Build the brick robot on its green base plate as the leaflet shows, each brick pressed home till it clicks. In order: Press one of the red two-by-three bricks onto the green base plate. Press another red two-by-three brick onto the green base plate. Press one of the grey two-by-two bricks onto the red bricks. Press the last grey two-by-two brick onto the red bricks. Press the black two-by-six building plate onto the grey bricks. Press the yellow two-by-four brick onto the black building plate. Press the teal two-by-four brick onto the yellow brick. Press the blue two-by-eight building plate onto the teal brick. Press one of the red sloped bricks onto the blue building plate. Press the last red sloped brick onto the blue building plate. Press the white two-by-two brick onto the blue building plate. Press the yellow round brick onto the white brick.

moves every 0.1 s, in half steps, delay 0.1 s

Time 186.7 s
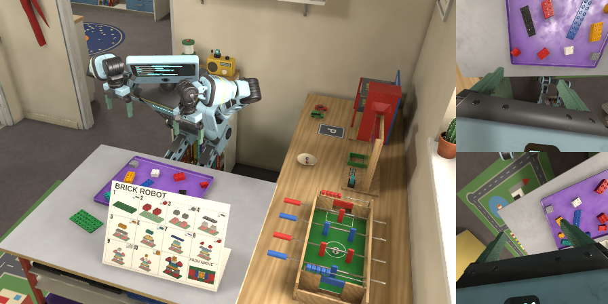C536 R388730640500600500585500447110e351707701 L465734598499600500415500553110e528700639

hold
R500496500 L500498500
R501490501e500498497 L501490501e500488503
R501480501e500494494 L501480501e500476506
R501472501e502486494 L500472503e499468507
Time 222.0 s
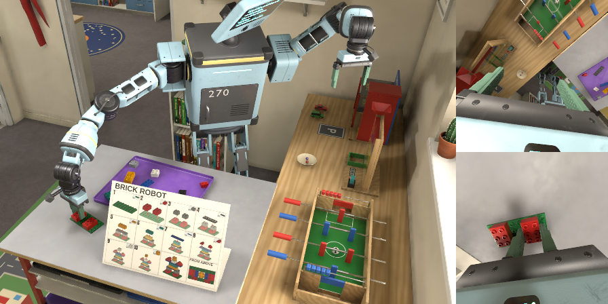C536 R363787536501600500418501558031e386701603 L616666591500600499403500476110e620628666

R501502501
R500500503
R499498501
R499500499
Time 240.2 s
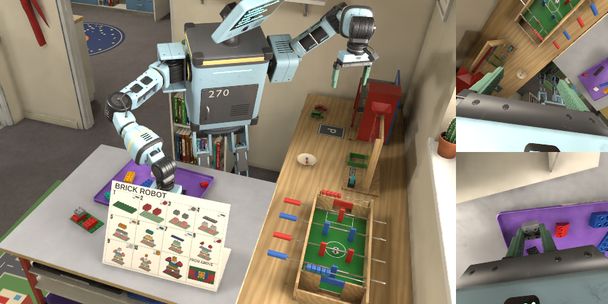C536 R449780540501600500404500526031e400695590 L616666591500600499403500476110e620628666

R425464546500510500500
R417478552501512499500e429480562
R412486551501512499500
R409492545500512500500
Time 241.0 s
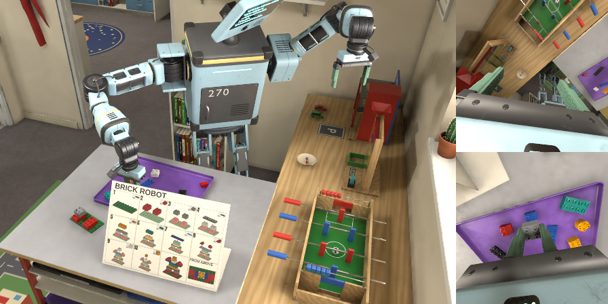C536 R411771555501600500409501542031e374689615 L616666591500600499403500476110e620628666

R411500456500512500500
R418500441500512500500
R425502431499510501500
R430508428499510501500e536504447
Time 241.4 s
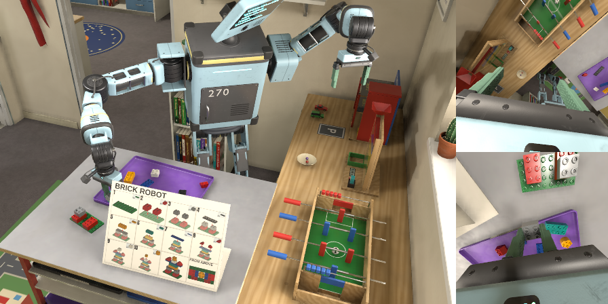C536 R392771544502600500413501550031e373690616 L616666591500600499403500476110e620628666

R433518430499512501500
R443526441499510501500
R458534454499508501500
R477536474499506501500
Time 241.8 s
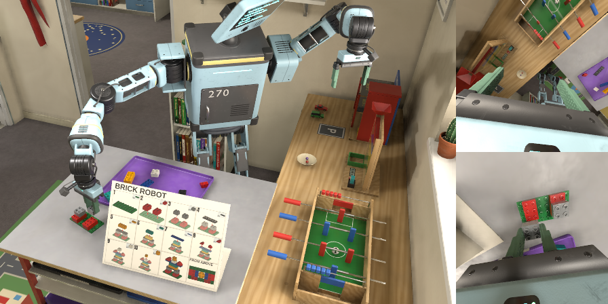C536 R379776530502600500418501557031e383693604 L616666591500600499403500476110e620628666

R492528491
R500516497
R500506500
R500504500
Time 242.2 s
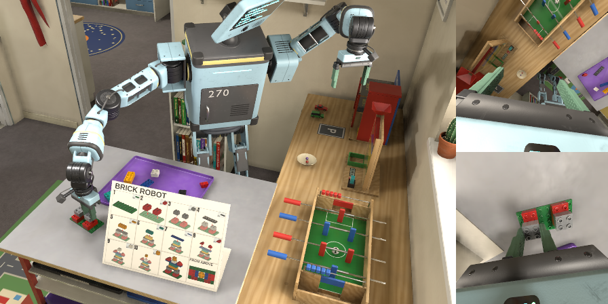C536 R377781528501600500419501558031e388698600 L616666591500600499403500476110e620628666

R500502500
hold
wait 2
R500504500
R501510501
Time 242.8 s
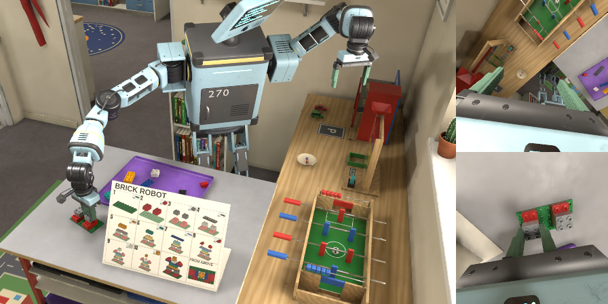C536 R377781528501600500419501558031e388698600 L616666591500600499403500476110e620628666

R500512500
R500510500
R503502500
hold
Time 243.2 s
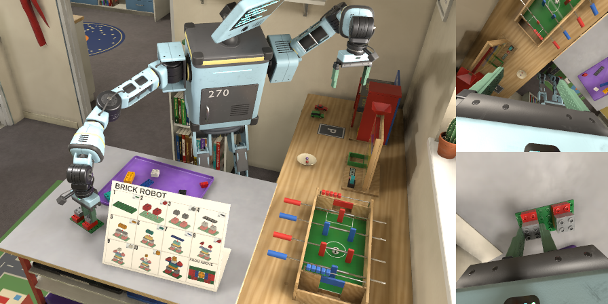C536 R377783528501600500419501558031e389699599 L616666591500600499403500476110e620628666

R500500500
R497500500
R496500499
hold
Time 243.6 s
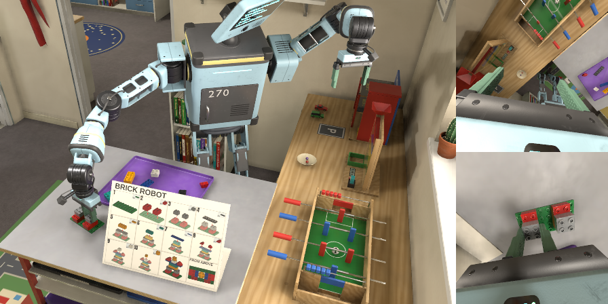C536 R377783528501600500419501558031e389699599 L616666591500600499403500476110e620628666

R501500499
R503502500
R503510500
R500518503
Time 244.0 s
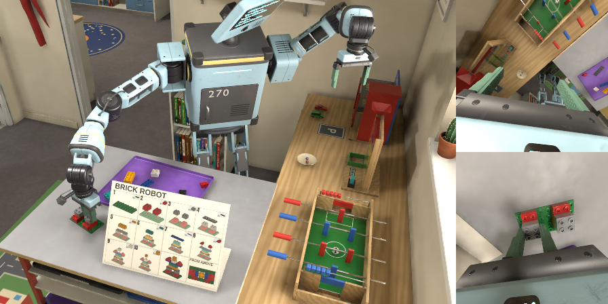C536 R377783528501600500419501558031e389699599 L616666591500600499403500476110e619628666

R500524503
R500526503
R500528503
hold
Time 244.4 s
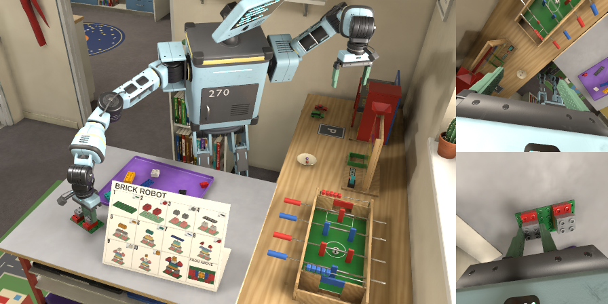C536 R377783528501600499419501558031e390700598 L616666591500600499403499476110e620628666

R500516503
R500506503
R500504503
R500502503
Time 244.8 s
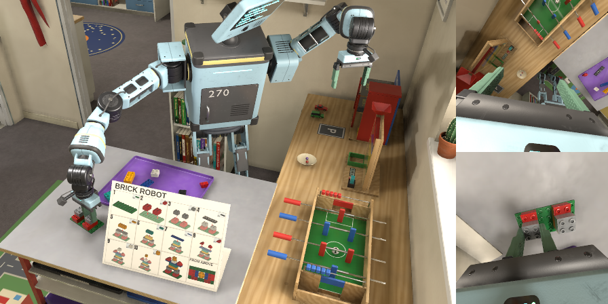C536 R377784528501600500419501558031e389700599 L616667591500600500403500476110e620629666

hold
hold
hold
R500502500500500500514
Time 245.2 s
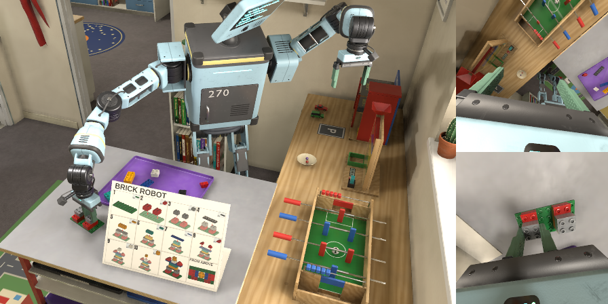C536 R377784528501600500419501558031e389700599 L616666591500600499403500476110e620628666

hold
hold
hold
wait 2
R500480500
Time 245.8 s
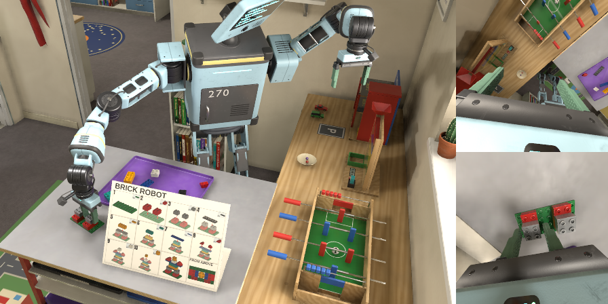C536 R377784528501600500419501558045e389700599 L616666591500600499403500476110e620628666

R503458503
R515444513500494500500
R532444531500488500500
R550458549500486500500
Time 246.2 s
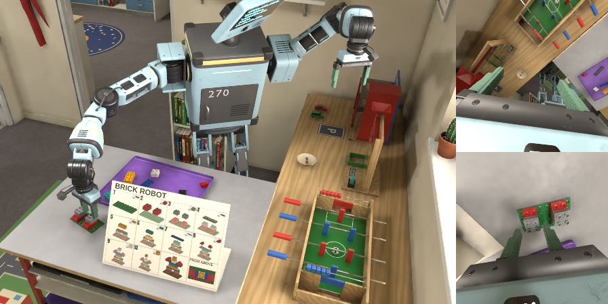C536 R378776529501600500418501557045e385695602 L616666591500600499403500476110e620628666

R563476561501484499500
R574490568501482499500
R581498572501482499500
R585504570501482499500
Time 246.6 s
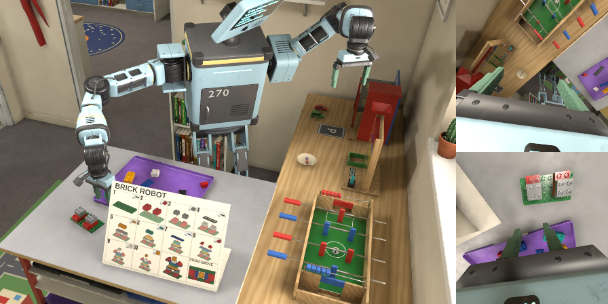C536 R391769542501600500411501546045e374690614 L616666591500600499403500476110e620628666

R588506564501482499500e490494518
R594508557503480500500e500494500
R598510549501480501500e509498484
R602514542500482500500
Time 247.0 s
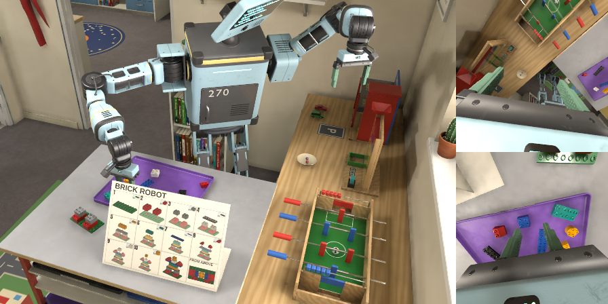C536 R410770556501600500406501533045e372689618 L616666591500600499403500476110e619628667

R604510533501482499500
R605510526501482499500
R606514519501482499500
R606520513500482500500
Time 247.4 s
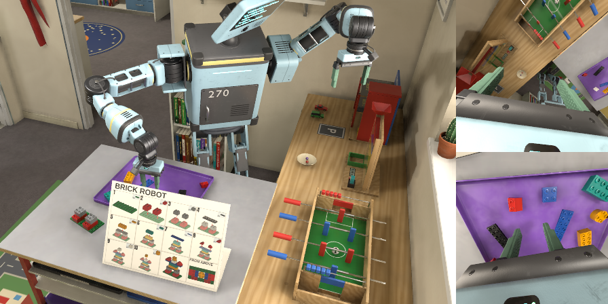C536 R433773565500600500402500520045e377690610 L616666591500600499403500476110e619629666

R604526512500482500500e565508435
R590534510500482500500
R568540507500486500500
R542542507501490499500
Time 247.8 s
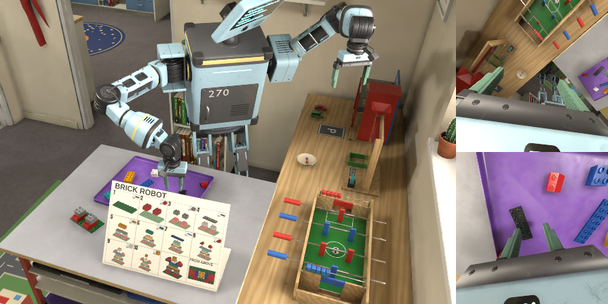C536 R455778567500600500400500506045e390692597 L616666591500600499403500476110e619628667

R517530502500494497500
R503518500
R500510500
hold
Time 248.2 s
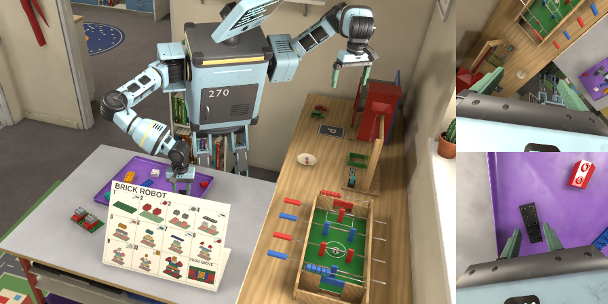C536 R460785568501600501400501501045e395696594 L616666591500600499403500476110e619628666

R500500500
hold
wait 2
R499512501
R499522501
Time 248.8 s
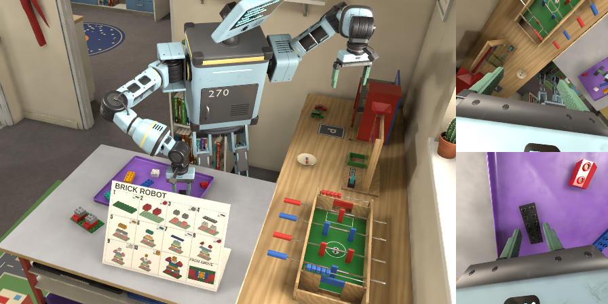C536 R460785568501600501400501501045e395696594 L616666591500600499403500476110e620628666

R499522501
R500518500
hold
R500504500
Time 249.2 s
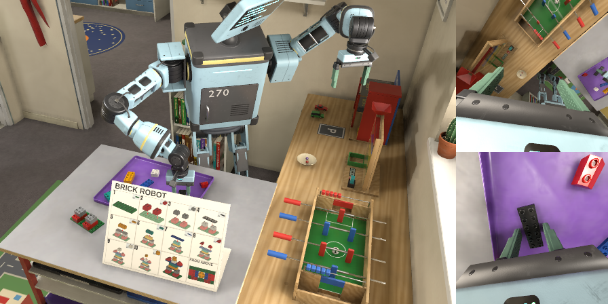C536 R460790569501600501400501501045e396698593 L616666591500600499403500476110e620628666

hold
hold
hold
R500500500500500500460
R500500500500500500460
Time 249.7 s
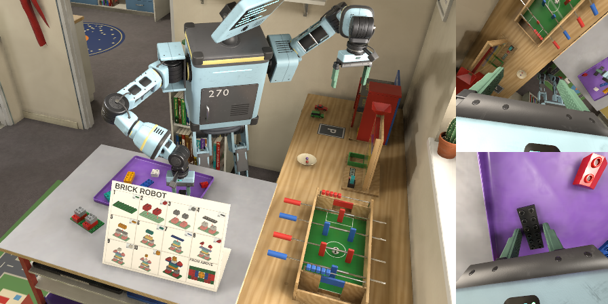C536 R460790569501600501400501501042e396698593 L616666591500600499403500476110e620628666

R500500500500500500466
hold
hold
hold
R500482500
